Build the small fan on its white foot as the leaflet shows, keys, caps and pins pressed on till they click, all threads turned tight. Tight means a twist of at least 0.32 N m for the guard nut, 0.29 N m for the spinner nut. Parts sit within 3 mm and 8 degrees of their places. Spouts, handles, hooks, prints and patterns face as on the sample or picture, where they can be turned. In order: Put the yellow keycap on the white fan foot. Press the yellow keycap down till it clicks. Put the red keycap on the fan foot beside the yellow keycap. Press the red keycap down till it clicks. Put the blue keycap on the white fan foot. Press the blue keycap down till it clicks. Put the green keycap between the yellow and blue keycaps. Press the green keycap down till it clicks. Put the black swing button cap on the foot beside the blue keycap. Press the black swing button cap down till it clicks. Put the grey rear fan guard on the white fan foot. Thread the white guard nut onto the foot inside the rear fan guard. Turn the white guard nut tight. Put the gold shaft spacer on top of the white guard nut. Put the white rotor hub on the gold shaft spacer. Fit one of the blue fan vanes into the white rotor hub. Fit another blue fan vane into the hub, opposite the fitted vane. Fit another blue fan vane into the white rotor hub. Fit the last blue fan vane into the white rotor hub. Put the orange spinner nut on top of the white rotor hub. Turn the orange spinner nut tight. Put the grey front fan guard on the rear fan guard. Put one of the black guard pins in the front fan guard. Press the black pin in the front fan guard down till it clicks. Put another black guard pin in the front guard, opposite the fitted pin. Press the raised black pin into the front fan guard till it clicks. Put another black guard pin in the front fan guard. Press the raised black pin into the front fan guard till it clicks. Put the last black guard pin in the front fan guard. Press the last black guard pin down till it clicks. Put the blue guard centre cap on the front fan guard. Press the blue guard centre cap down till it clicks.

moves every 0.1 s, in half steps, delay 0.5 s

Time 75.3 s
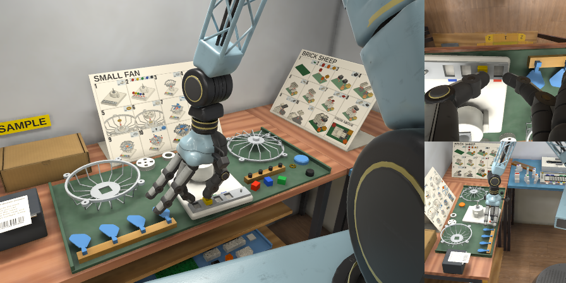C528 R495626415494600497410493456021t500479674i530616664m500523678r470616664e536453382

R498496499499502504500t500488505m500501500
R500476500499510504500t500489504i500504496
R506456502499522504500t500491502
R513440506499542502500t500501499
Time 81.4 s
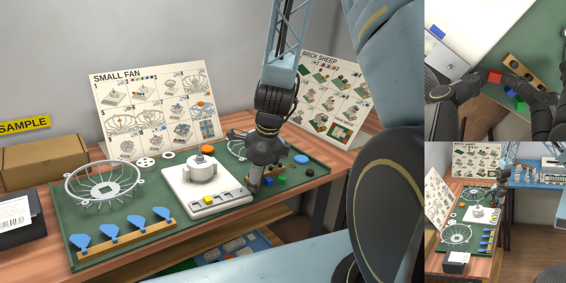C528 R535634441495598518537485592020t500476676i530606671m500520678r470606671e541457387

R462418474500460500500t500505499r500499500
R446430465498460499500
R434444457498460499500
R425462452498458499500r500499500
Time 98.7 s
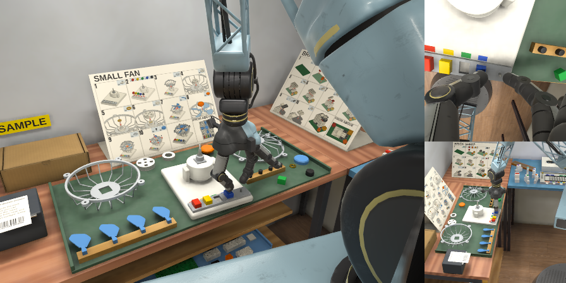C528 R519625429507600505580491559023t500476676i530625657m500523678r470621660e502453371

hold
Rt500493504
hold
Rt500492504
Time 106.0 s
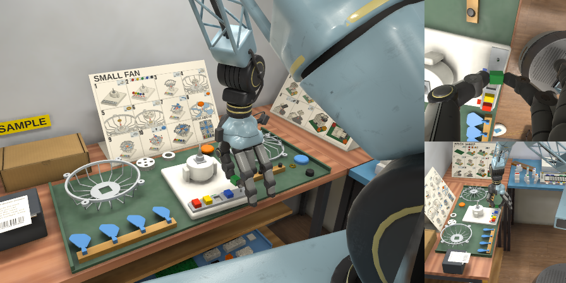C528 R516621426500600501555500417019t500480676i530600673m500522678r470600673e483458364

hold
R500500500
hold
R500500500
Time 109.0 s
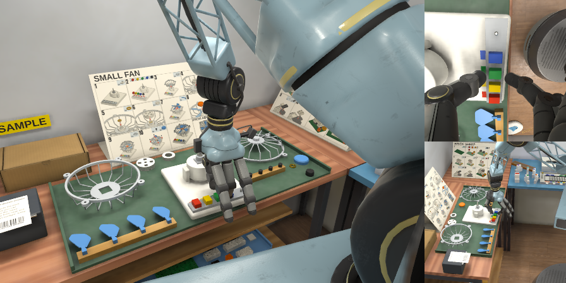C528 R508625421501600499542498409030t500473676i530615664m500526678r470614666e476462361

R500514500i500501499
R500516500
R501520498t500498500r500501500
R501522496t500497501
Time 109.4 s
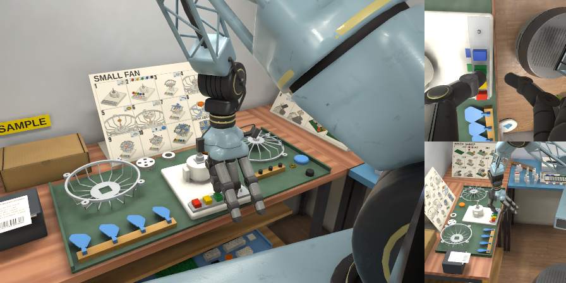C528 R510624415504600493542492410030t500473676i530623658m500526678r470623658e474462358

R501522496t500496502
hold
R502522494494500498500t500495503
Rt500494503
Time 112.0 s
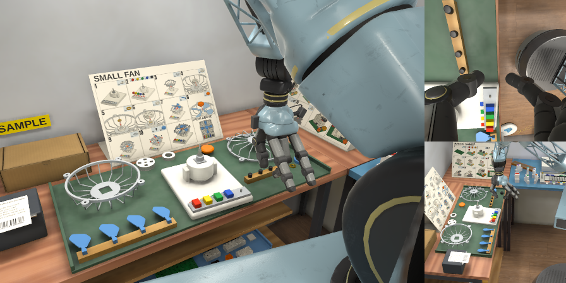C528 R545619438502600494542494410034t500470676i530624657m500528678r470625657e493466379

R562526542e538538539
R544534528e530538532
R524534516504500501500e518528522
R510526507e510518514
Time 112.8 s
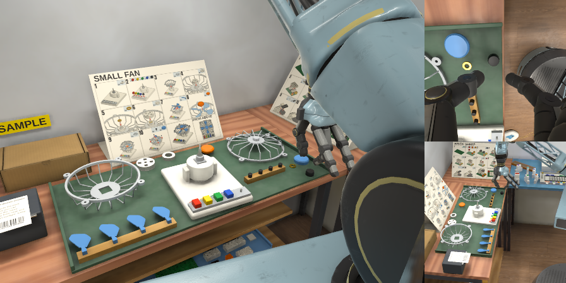C528 R577624460502600495542495409034t500470676i530624657m500528678r470625657e514479398

hold
R501512498
R503522497
R502534499
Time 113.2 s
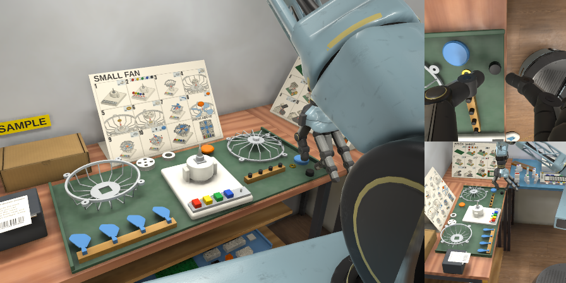C528 R578628461501600497542497409034t500470676i530624657m500528678r470625657e516482400

R500536500
R500530500
R501518498
hold
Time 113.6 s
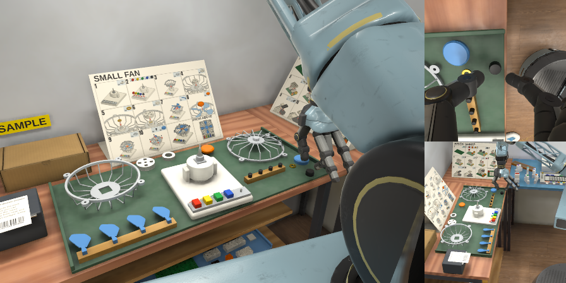C528 R578628460501600497542497409034t500470676i530624657m500528678r470625657e516482400

R500502500
hold
Rt500501500m500499500
Rt500504500m500495500
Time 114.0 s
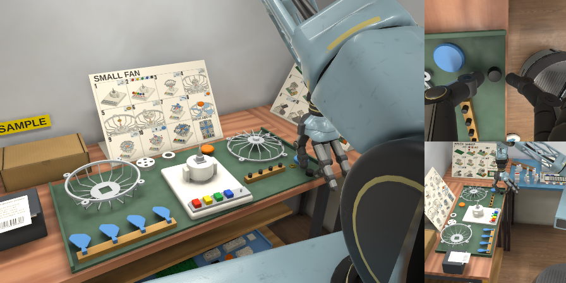C528 R578635460501600497542497409034t500470676i530624657m500528678r470625657e517486402

hold
Rt500504500m500495500
Rt500505500m500495500
Rt500505500m500495500
Rt500505500m500495500
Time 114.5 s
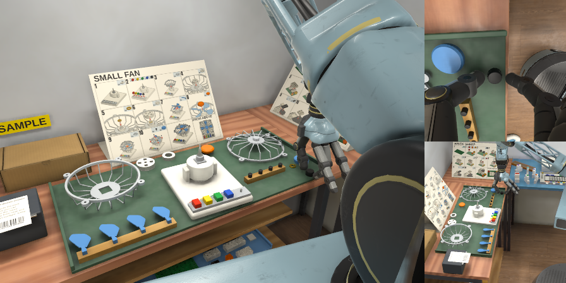C528 R578636460501600497542497409033t500471676i530624657m500527678r470625657e517487402

Rt500506500m500495500
Rt500501500m500499500
Rt500504498i500498502m500496498r500498501
Rt500505498i500493506m500494498r500495505
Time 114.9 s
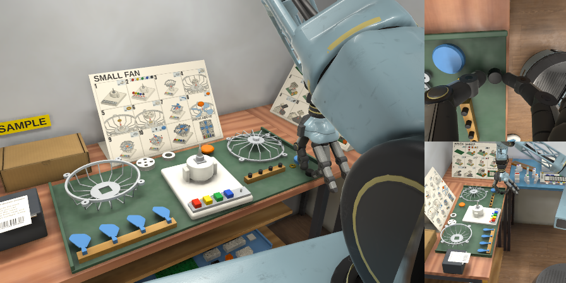C528 R578636460501600497542497409025t500473676i530624657m500521678r470625657e517486402

Rt500506498i500493506r500493506
Ri500492506r500492506
Ri500492506r500492506
R501502498i500492506r500492505
R501500498i500492505r500492505
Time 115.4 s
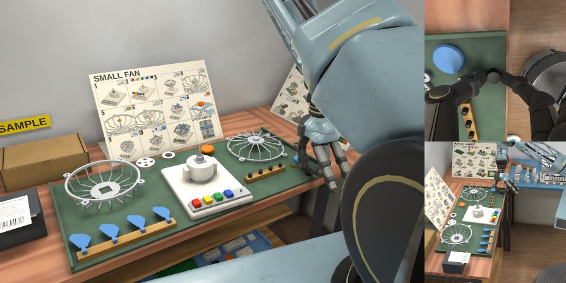C528 R578636460501600497542497409020t500474676i530624658m500518678r470623658e518486402

R501490498i500494504r500492505
R499476498
R493458496i500497502m500494498
R484446491
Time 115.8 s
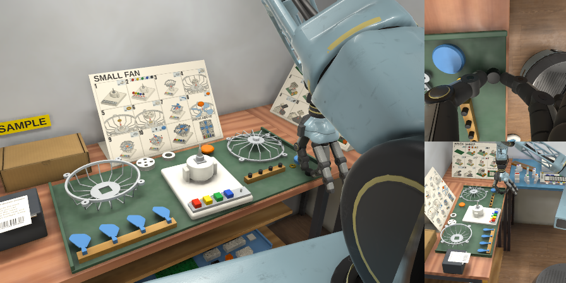C528 R578636460501600497542497409020t500475676i530614665m500517678r470614665e518486402

R464442481498498499500
R443446468
R427458459
R418474452
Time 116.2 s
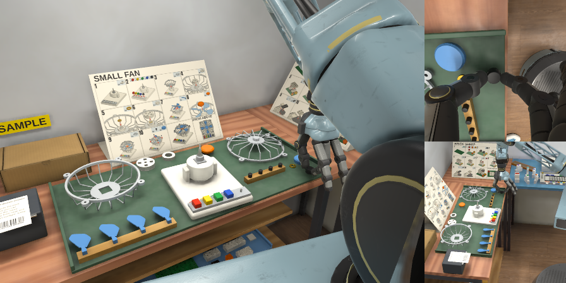C528 R578632460501600497542497409019t500475676i530607670m500518678r470606670e517485401

R413488450500498500500e439468452
R410496452e441474453
R410498452
R413500450
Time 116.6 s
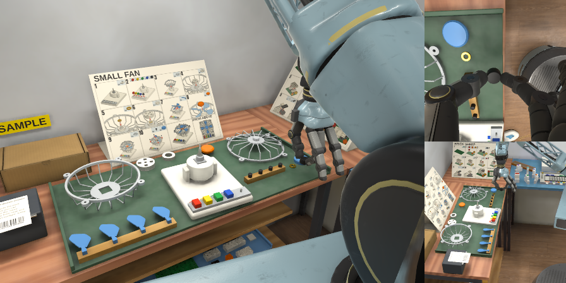C528 R570621455501600497542497409019t500475676i530605671m500518678r470606671e511476394

R413500450
R413502450498498499500
R418504454
R427508459
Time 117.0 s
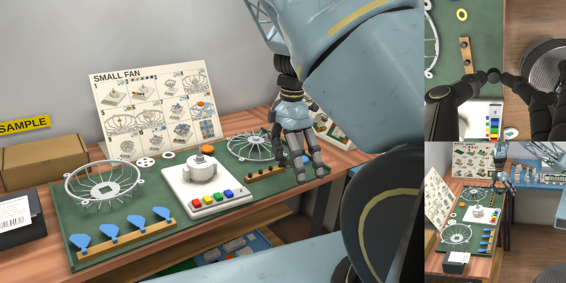C528 R552619445502600498543497410019t500475676i530605671m500518678r470605671e500468384

R444518470
R465526479499498502500
R482526490
R495518496
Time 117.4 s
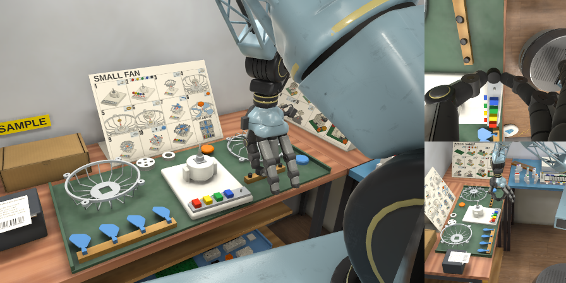C528 R534619435502600497544496410019t500475676i530605671m500518678r470605671e490463374

R500510500
hold
hold
hold
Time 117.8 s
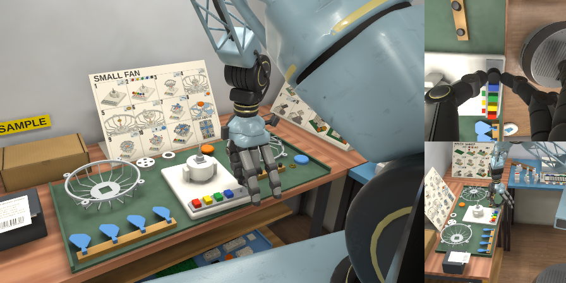C528 R523623429502600497544496411019t500475676i530605671m500518678r470605671e484463369

R499502498
R499508496
R501512496
R501516498
R502512501
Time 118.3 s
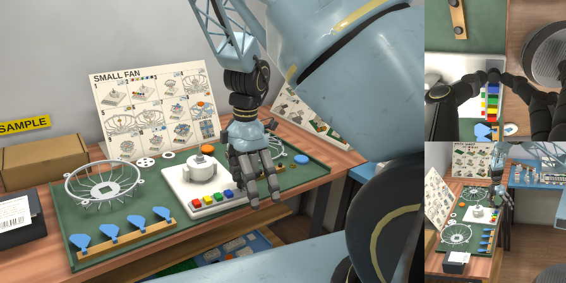C528 R523625429502600497545496411019t500475676i530605671m500518678r470605671e484464370

R502508501
hold
R500502500
hold
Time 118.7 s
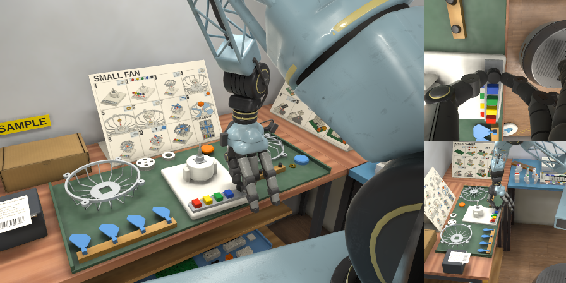C528 R523626429501600497545497411019t500475676i530605671m500518678r470605671e484464371

hold
Rt500503499m500495498
R500498500t500501500m500498500
Rt500499500m500501500
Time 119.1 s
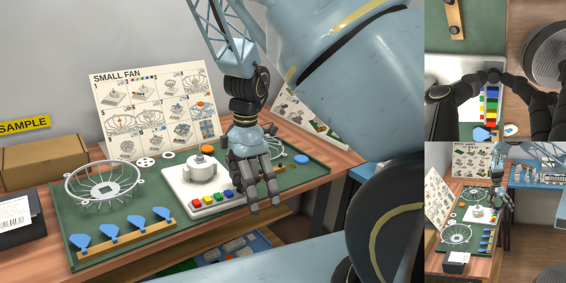C528 R523628429501600497545496411019t500475676i530605671m500518678r470605671e484466372

hold
Rt500499500m500501500
Rt500499500m500501500
Rt500497500m500503500
Rt500495500i500506496m500507500r500506496
Rt500496500i500512491r500512492
Rt500498500i500515489r500514491
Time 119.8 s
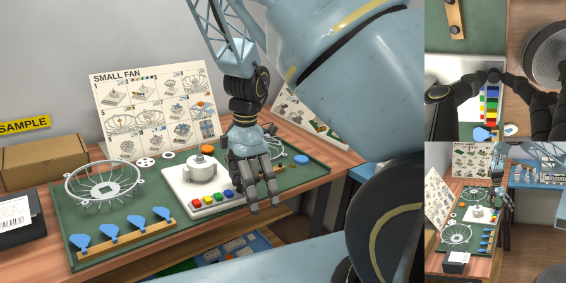C528 R523628429501600497545497411022t500474676i530605671m500519679r470605671e484466372

Rt500501500i500512491r500511492
Rr500508494
Ri500505496
Rr500505496
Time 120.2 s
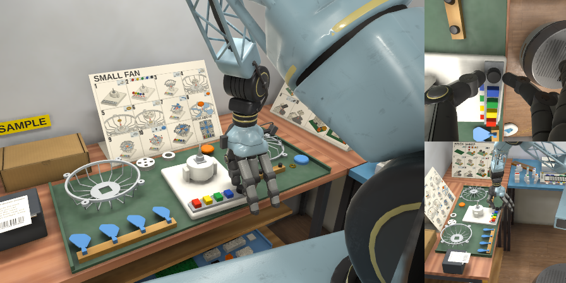C528 R523628429501600497545497411029t500471676i530608670m500524679r470608669e484466372

Rr500504496
hold
hold
R500490500
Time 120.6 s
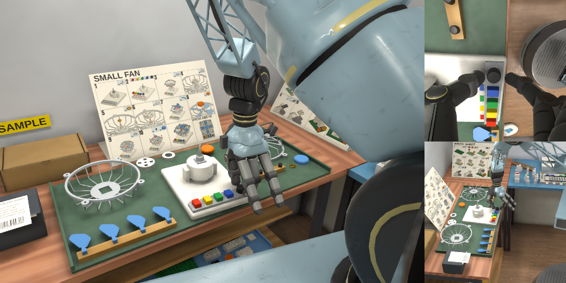C528 R523628429502600497545496411032t500471676i530622659m500526679r470620661e484466372

R501480498
R505472489498500499500
R510474480495500496500e486490479
R513484472493500496500e484498485
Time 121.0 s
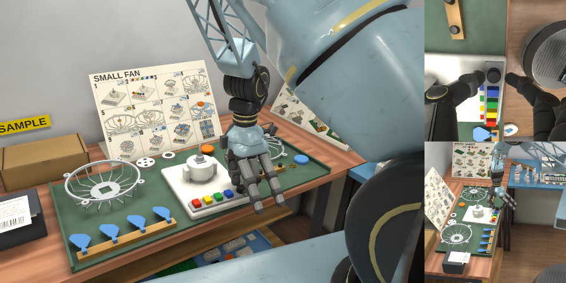C528 R523628429501600497545496411032t500471676i530624657m500527679r470624657e484466372

R513498472493500496500
R510506482
R504510493
R501512498
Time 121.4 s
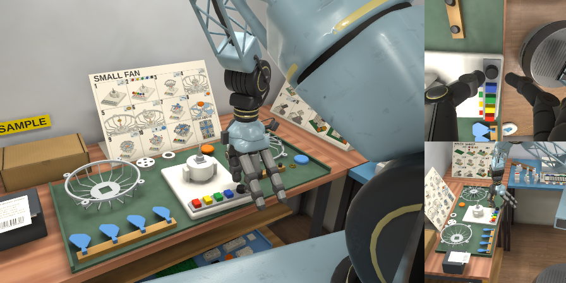C528 R524624427502600496545496411032t500471676i530624657m500527679r470625657e484463370

R500516500
R500518500
R501520498
R501522496t500498501
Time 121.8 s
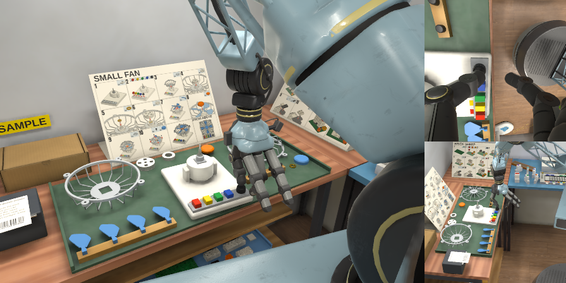C528 R526623423504600493544491411032t500471676i530624657m500527679r470625657e482463368

R501522496t500496501
Rt500495502
R502522494
Rt500494503
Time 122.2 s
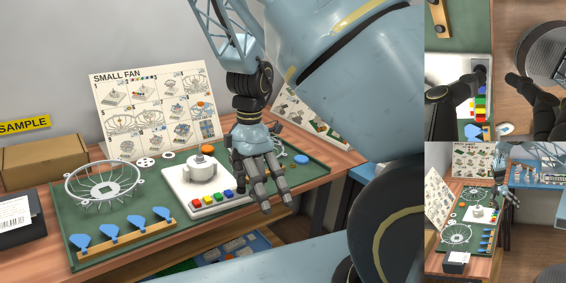C528 R526625423504600494545493411030t500474675i530624657m500527679r470625657e483464369

Rt500493504
Rt500493504
Rt500492504
R501520496t500492504
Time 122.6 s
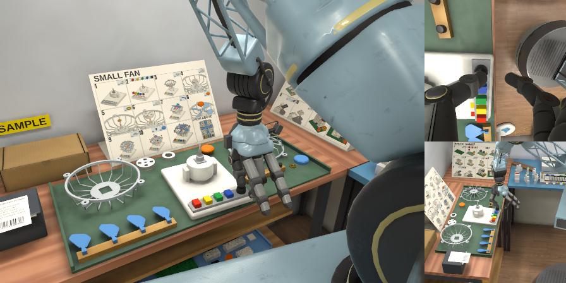C528 R525625423503600495545494411029t500474674i530624657m500527679r470625657e483463369

R501508496t500491504
R501498496496500499500t500491505
R501492496503500503500
R501488498511500505500t500493503
R502490499509502505500t500499500
Rt500504498
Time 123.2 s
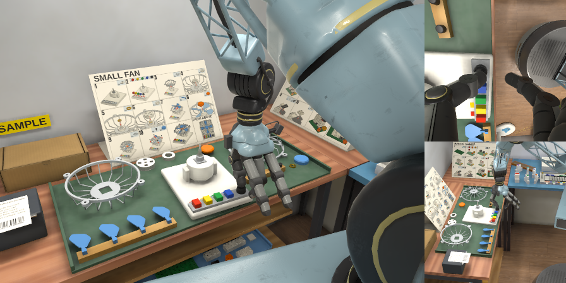C528 R526625423503600495545494411030t500474674i530624657m500527679r470625657e484463369

R499500502500500500500t500506497
hold
Rt500502499
Rt500492502i500496503m500509502r500495504
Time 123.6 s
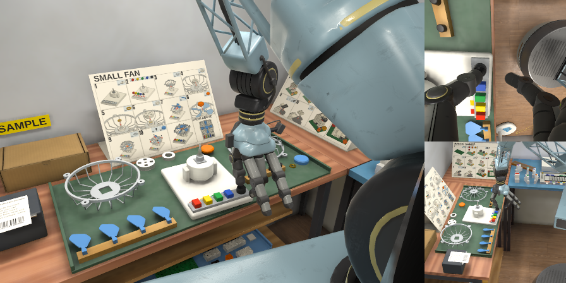C528 R526623423501600498545498411038t500466679i530624657m500527679r470625657e487459368

Rt500471506i500485511m500526504r500485512
Rt500450504i500474517m500548503r500474518
Rt500446498i500472517m500549499r500471517
Rt500463495i500480511m500535496
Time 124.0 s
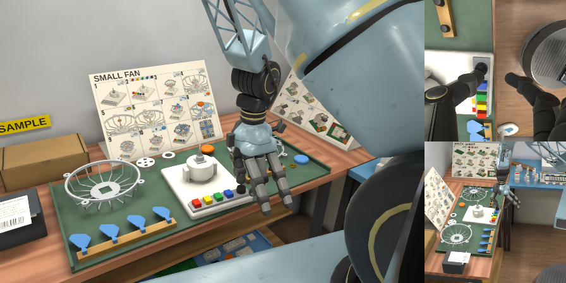C528 R526623423500600500544500410033t500470677i530624657m500527679r470625657e488458367

Rt500479494i500489505m500521495r500489505
Rt500489496
hold
R500498500t500497498
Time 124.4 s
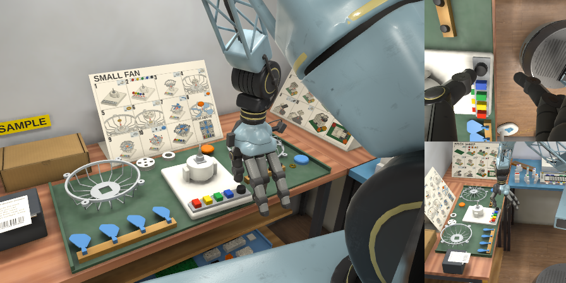C528 R526623423500600500544500410080t500447682i530611667m500551683r470612667e488458367

R501486498
R498472499t500502500i500498500m500499500r500498500
R492456500500496500500t500505500i500494500m500495500r500494500
R479450502500490500500t500508500i500492500m500492500r500492500
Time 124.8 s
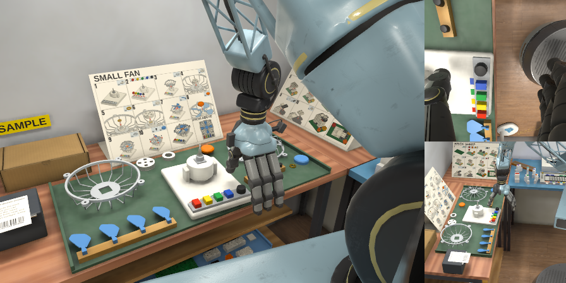C528 R526623423500600500544500410152t500410677i530591678m500589679r470591678e488458367

R448456507500478500500t500510500i500490500m500490500r500490500
R417468510500468500500t500510500i500490500m500490500r500490500
R397484515501464498500t500509500i500489500m500490500r500490500
R393494513500462500500t500507499i500490499m500490499r500490499
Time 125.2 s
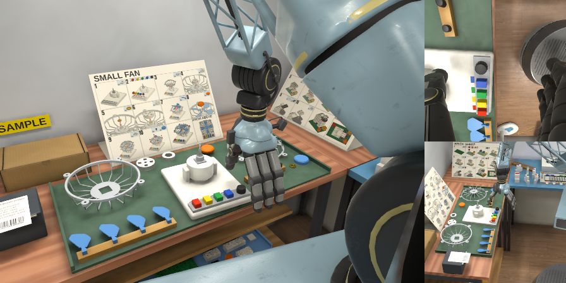C528 R526620423500600500544500410152t500408676i530590678m500590678r470590678e488456365

R393500513500462500500t500506499i500489499m500490499r500489499
R393500515500462500500t500506499i500489500m500490499r500489500e461516478
R391500513500462500500t500507500i500489500m500490500r500489500e460518479
R392500513500462500500t500508499i500489500m500489500r500489500e467518484
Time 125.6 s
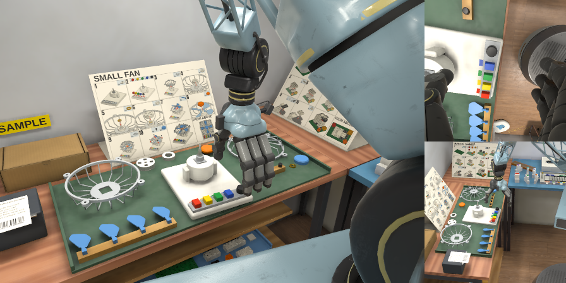C528 R516611424500600500556500417136t500419677i530578678m500578679r470578679e486451357

R395500514501462502500t500509500i500489500m500489500r500489500e472516487
R395500514501464502500t500510500i500489500m500488500r500489500e471520491
R400502513499466502500t500510500i500488500m500488500r500488500
R409504512500468500500t500510500i500488500m500488500r500488500
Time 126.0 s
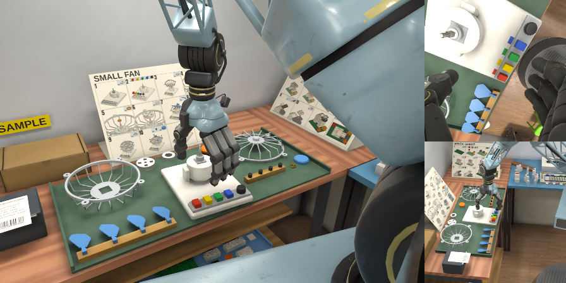C528 R494610427501600500577500436115t500427676i530564678m500566678r470565678e477454351

R430512510500474500500t500510500i500488500m500489500r500488500
R448520507501482502500t500510500i500488500m500489500r500488500
R472522504501490502500t500510500i500488500m500488500r500488500
R489518501t500511500i500495500m500489500r500495500
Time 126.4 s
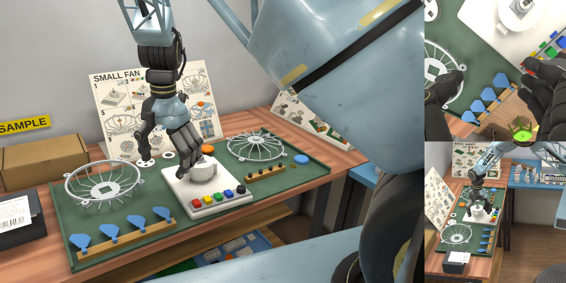C528 R472610430500600500591500459093t500436676i530551678m500553678r470552678e470458348

R498510499t500512500i500496500m500495500r500495500
Rt500512500i500497500m500496500r500496500
Rt500512500
Rt500501500i500499500m500499500r500499500
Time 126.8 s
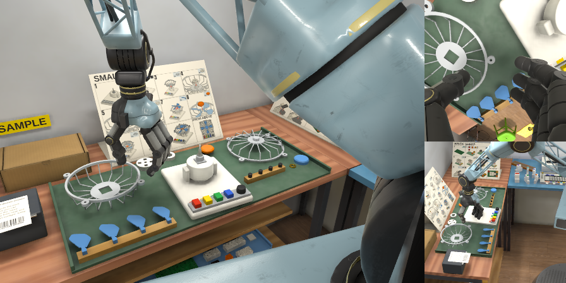C528 R456613432501600500597499477069t500447676i530537678m500539678r470538678e465463349

Rt500503499i500497500m500497500r500497500
Rt500502500i500499500m500499500r500499500
Rt500505500m500500501
Rm500501500r500501500
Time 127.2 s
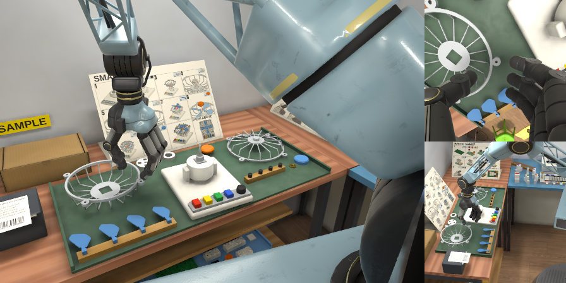C528 R454615432500600500598500479047t500459676i530530678m500530678r470530678e465464350

R501502502500498500500t500501500
R501510509500496500500t500504499i500498500m500498499r500498500
R502524513500494500500t500502500i500501500m500501500r500501500
R501544511500490500500t500504499i500499500m500499500r500499500
R500554506500490500500t500501500i500501500m500501500r500501500
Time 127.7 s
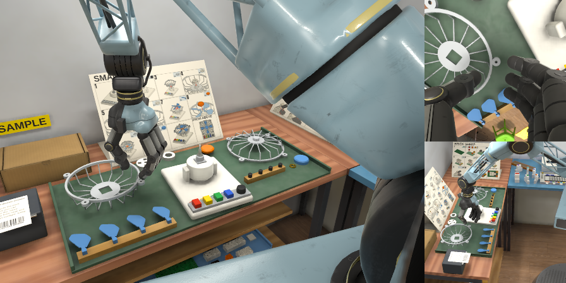C528 R454615432500600500598500478038t500466676i530527678m500527678r470527678e465464350

R499552502500494500500
R502540501
R500524500
R500512500
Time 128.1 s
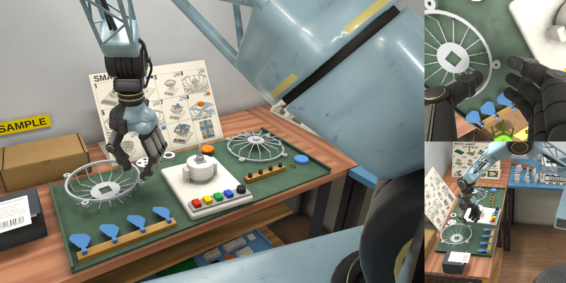C528 R455617434500600500598500481035t500469675i530527678m500527678r470527678e465466352

hold
hold
Ri500499500m500499500r500499500
Rt500504500i500496500m500496500r500495500
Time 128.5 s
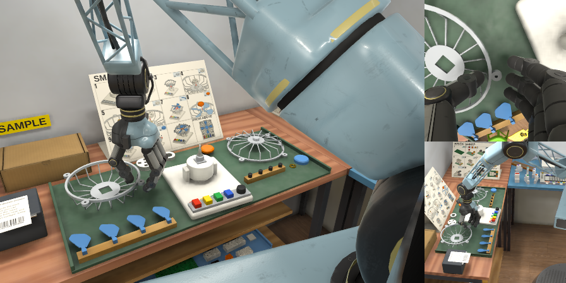C528 R455628434500600500599500486035t500470675i530527678m500528678r470528678e463472357

hold
Ri500496500m500496500r500495500
Rt500504500i500496500m500496500r500495500
Ri500496500m500496500r500495500
Rt500504500i500496500m500496500r500495500
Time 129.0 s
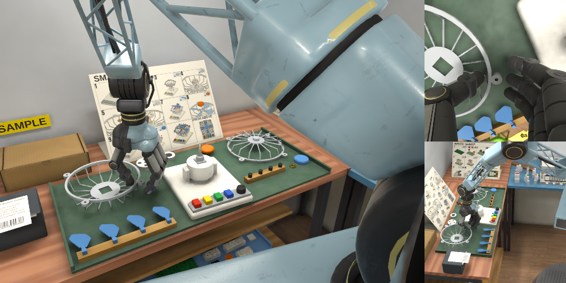C528 R455629434500600500599500486035t500470675i530528678m500528678r470528678e463473357

Rt500504500i500496500m500496500r500495500
Ri500496500m500495500r500495500
Rt500500501i500496500m500501500r500495500
Rt500498500i500496500r500495500
